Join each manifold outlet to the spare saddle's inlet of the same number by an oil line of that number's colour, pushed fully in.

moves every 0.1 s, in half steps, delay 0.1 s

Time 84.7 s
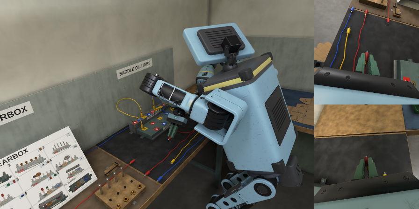C527 R580675585529575560589503454011e598585600 L507675497457575449423499564011e488587482

R494470487487528517500 L520470520520480487500
R492468488486530519500 L521468522522480486500
R491468486483530518500 L522468524520480487500e488476470
R491466486484528520500 L522468524520480487500e491476470
R491466489486528519500e549484507 L521468525520480487500
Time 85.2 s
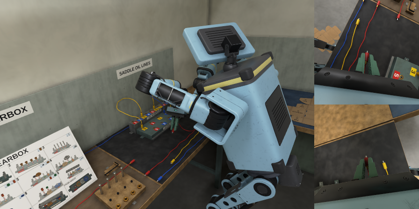C527 R578666581529586542573509432011e610581603 L513666503475587458413498548011e484582474

R494470487486530519500 L521470522520480487500
R490462488486530519500 L519462526521480489500
R490468488484528520500 L521468525520480487500
R490468488484528520500 L519468526520480487500
R490466488486530519500 L521466525522480486500
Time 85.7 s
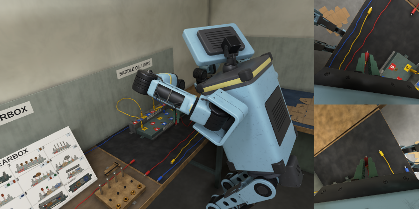C527 R576657577520596520547509412011e626578605 L519656510494597475405502530011e481577464

R490464488486530519500 L521466525522480486500
R490464488486528519500 L521466525520480487500
R488466489484528520500e542496499 L519466526520480487500
R488466489484530520500 L520464528520480487500
R486464490486530519500 L518464529522480486500
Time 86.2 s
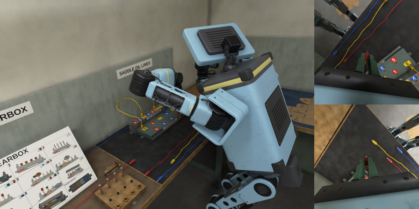C527 R572647574505600503520502402011e638577605 L525647517509599495401510512011e479575457

R484468489486528519500 L515468535522480486500
R477468491487528520500 L507466548521480489500
R466472495487526520500e518522505 L493472571522482491500e503498505
R455478500490524521500 L480478591522484493500e506502520
R448488504493518519500 L468486603518488495500e509512537
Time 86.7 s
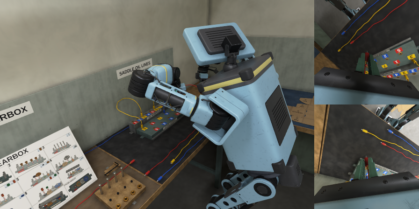C527 R565639572487599492496492400011e644581606 L525639533518597517402519498011e478575456

R445494507498512515500 L460492606516492499500e511516547
R447502505499510513500 L458498605513492501500e514520552
R447500505500508514500 L456496606514494503500e519518556
R448506507500508512500 L457506603511494502500e521528560
R446496508501508513500 L456496606514494503500e526522559
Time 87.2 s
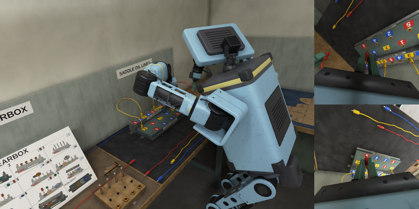C527 R550639574474596493487489401011e637581606 L514637561517594530402519494011e483580471

R448502507500508512500 L455500604513494501500e530528566
R448502507500508514500 L455498604514496503500
R449516509501508513500 L457514601512496504500
R449524509502508515500 L461520596514496508500
R453544508505504516500 L471534578515496509500
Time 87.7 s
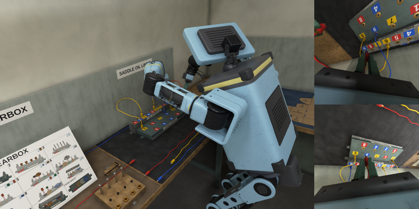C527 R536642576462592496481488402011e629581606 L502639588513590541402518492011e493590488

R460562509510502515500 L481548559515498512500e527530535
R469570508510502512500e474528504 L490556540513498513500
R477568505510502512500e476526503 L494554528510500512500
R477564505510500512500e479528504 L495548522510500512500
R478568507509500511500 L497552521509500511500e508526509
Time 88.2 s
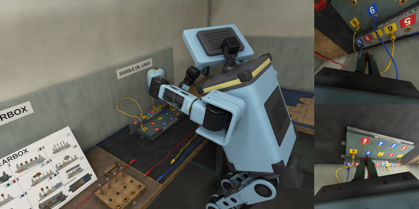C527 R528659578451587505481495402011e621589608 L499652599503586551401508492011e497598494

R479568508509500511500e477544505 L498556520509500511500e514524510
R478556507509500514500 L497542521509500511500
R489560502507500507500 L500552512505500508500
R492534503506500506500 L499526510506500506500
R494512502 L498506504
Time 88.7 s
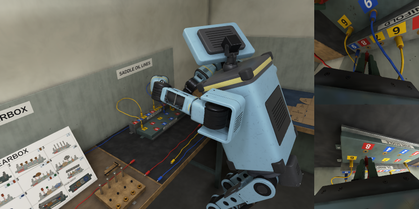C527 R523674579444582510482500402011e617599608 L498663604496582557400500492011e499603496

hold
R500500500
hold
hold
R500508500 L500508500503500501500
R500516500 L500514500507500500500
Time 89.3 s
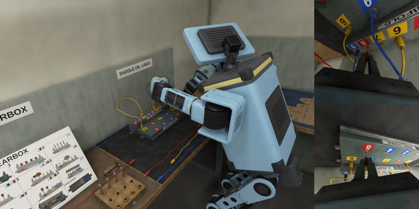C527 R523674579444582511482500402011e616600608 L498664604496582557400500493011e500604496

R502518499 L499518498
R500512500 L500514500503500501500
R500512500 L503512501
R500514500 L502514499
R503522501498500497500e493504500 L501526497497500499500
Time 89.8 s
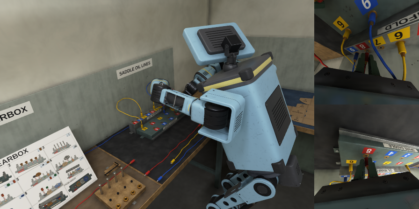C527 R523678579443582511482500402011e616602609 L498667604496580560400500492012e498605496

R506528501498500494500e490502499 L501536494493500500500
R507532500499500491500 L502544492
R510534501 L504552491488500500500
R510532501 L504546491
R510532501496502490500 L504546491487500499500
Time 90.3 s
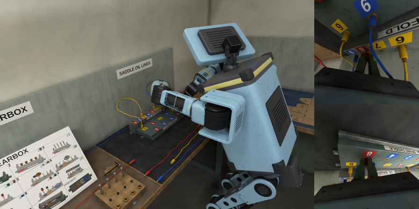C527 R523680579443581511482501402011e615603609 L499669604495579561400500492012e498608496

hold
hold
R508532502498500489500
R507524500499500491500 L502534492490500499500e509506506
R503508501500500496500 L500514496494500499500e504494502
R503502501499500498500 L501504497
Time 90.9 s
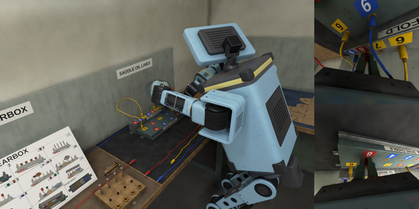C527 R523680579443582511482500402011e615603608 L499669604495579562400500492012e498606496

R503500501 L501502497496500500500
R503500501499502498517 L501502497497500499517
hold
hold
hold
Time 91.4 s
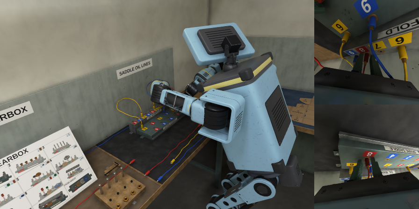C527 R524680579443582511481500402028e616603608 L499670604496580560400501492029e498606496

R504500500 L501498494
R514496496 L501494487
R526486493502496499500 L501482471498502501500
R540476491505490497500 L502466451494502502500
R541468490507482493500 L505446437486504504500
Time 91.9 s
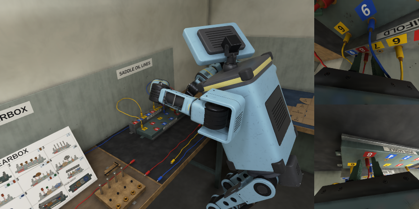C527 R528678578444582510483501401028e620601609 L499667599496580559400500493029e494600491

R534468490508474490500 L509432433478508507500
R526468493510468489500 L517434423474510507505e487426468
R525468494511466488500 L527446412469512508500e491428468
R525468494511466488500 L538464403469512508509e494438468
R525468494511468488500e515464493 L544482398469510508500e495448470
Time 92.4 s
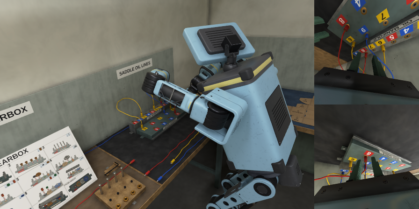C527 R536669576450586504510510401028e626589608 L503651579493591542400492501040e489582481

R523468495512468490500e519478497 L549492398471510507506e500454474
R528480496511468488500e519486497 L549508395470510505500e502466477
R527470502512466490500e516462495 L545498396471510507506e510446482
R529472505511466488500e528494499 L537498391469510508500e504466473
R537484505512468485503e534520505 L523510383467510507500e492492469
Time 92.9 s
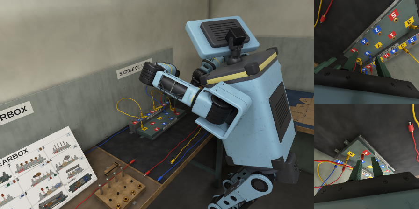C527 R543660576458591499541518410028e632583608 L515649551489598518402487513052e489570475

R534468512512468490500 L502492387470510509500e492480458
R532466513514468491500 L481492389470512509500e490476454
R532472513512468490500 L465498392469512508500e484482453
R535480514511466488500 L454506394469510508503e479492452
R533480515511466488500 L448506396471508507500e479494449
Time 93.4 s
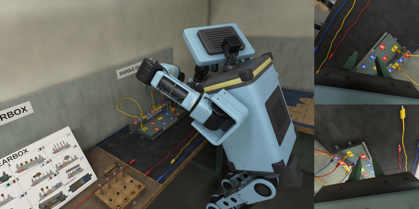C527 R552654578468595498567521429031e641583607 L512649521482598493405484526053e486566462

R533478515511468488503 L449504397471510507500e478498447
R535478514513468487500e522502498 L449504397471510507500e469520444
R535478514514468489500e523508499 L447504398472510508500e470522441
R533478515512468490500e522512500 L447504398472510508500e470526438
R534476516511468488500e521508499 L447502398472510508500e472528437
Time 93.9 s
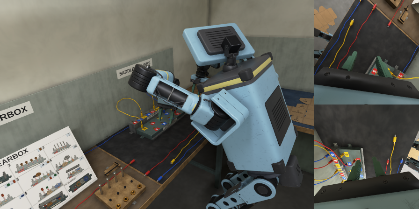C527 R562647582478598501587520455034e647584606 L498650494474592471409486538055e478569446

R536480515511468488500 L447504398472510508500
R535478514511468488503 L446502399472510508500
R535476514511468488500 L448502400472510508500
R533476515512466490500 L448502400472510508500e497508436
R533478515512466490500 L446502399472510508500e500508436
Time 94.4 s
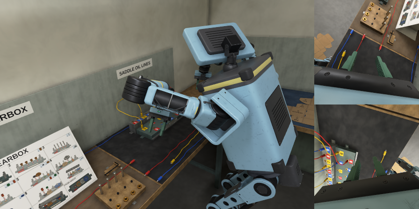C527 R571641586487599506598514485037e653584605 L484651467464580452413490549055e475574428

R534478516511468488500e516510499 L446500399472510508500e502512432
R534474516513468487500 L445498402472510508500e498528423
R533482515511470488503 L451502408474508507500e499546420
R525480513511474491500 L456502419478508507500e505542426
R520486509507480493500 L466502436483506506500e508532442
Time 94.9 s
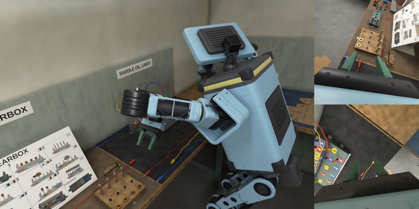C527 R580635590494599514599504516040e657586604 L470651441455564438418498557055e475582408

R513488506505488497500 L476498458487504506500
R508496505503494498500 L486498478
R502498503 L493498493497502502500
hold
hold
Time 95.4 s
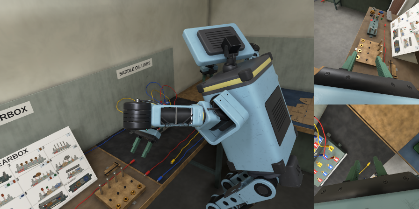C527 R582633592495598517597500525040e659586604 L465651433451558435420500560055e476584402

hold
B500500496
B500500483
B500500465
B499500449
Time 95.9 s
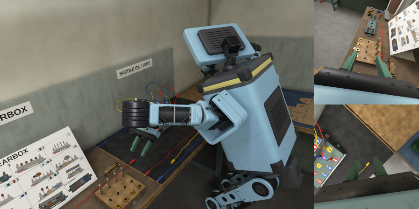C527 R588633592496598517598500519040e665586601 L464651440447557437423500564055e473584409

B499500439
B500500436
B500500438
B500500447
B499499460
